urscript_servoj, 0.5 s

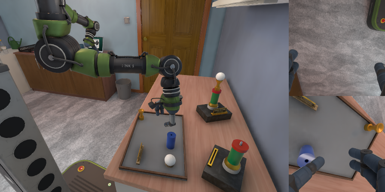R joints 59 -13 99 -17 -80 -107, 243 -459 138, 24 28 -93, 60 71 37, 42, tips 0 -30 145, 12 28 147, -12 29 147. L joints 6 51 19 -4 -110 -6, 631 292 222, 0 0 -100, -100 0 0, 126, tips 0 75 145, 12 -74 147, -12 -74 147. Torso joints 803. Base. Camera -232 -612 535, 77 39 -50, 44 -90 -2
servoj([1.0331, -0.2272, 1.7341, -0.3043, -1.4027, -1.8685]) # right
rq_move(171) # right
set_thumb([0.000, -0.030, 0.145]) # right
set_index([0.012, 0.028, 0.147]) # right
set_middle([-0.012, 0.029, 0.147]) # right
servoj([0.1134, 0.8891, 0.3365, -0.0775, -1.9202, -0.1134]) # left
rq_move(0) # left
set_thumb([0.000, 0.075, 0.145]) # left
set_index([0.012, -0.074, 0.147]) # left
set_middle([-0.012, -0.074, 0.147]) # left
set_torso([0.803])
set_base([0.000, 0.000, 0.0000])

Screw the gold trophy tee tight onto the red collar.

servoj([0.7338, -0.3011, 1.6780, -0.1443, -1.3687, -1.6075]) # right
set_thumb([0.000, -0.031, 0.145]) # right
servoj([0.1134, 0.8897, 0.3353, -0.0772, -1.9196, -0.1134]) # left
set_base([0.000, 0.000, 0.0001])
